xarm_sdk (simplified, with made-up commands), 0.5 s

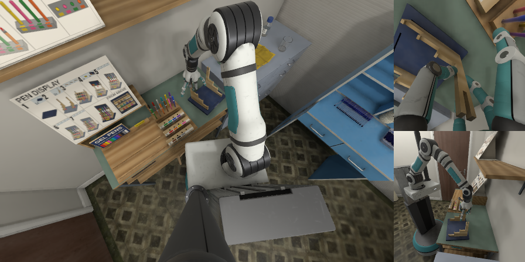R 598 150 987, -2 4 -100, 90 44 0, 11, tips 0 -19 146, 89 -29 145, 8 11 147, -4 7 141, -89 -29 145. Base. Camera -1 182 1706, 36 -4 -93, -11 -99 0
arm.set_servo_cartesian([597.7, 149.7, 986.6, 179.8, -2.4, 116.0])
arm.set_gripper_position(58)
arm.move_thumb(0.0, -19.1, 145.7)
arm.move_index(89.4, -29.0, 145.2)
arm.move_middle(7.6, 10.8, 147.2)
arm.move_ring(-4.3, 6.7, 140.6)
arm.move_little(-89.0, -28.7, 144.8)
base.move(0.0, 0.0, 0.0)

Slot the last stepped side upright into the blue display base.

arm.set_servo_cartesian([594.7, 146.7, 986.2, 178.3, -1.8, 116.6])
arm.set_gripper_position(0)
arm.move_thumb(1.0, -4.3, 137.7)
arm.move_index(89.3, -29.0, 145.3)
arm.move_middle(-3.4, -14.2, 129.2)
arm.move_ring(-2.9, 7.2, 140.3)
arm.move_little(-89.9, -28.6, 144.8)
base.move(0.0, 0.1, 0.0)
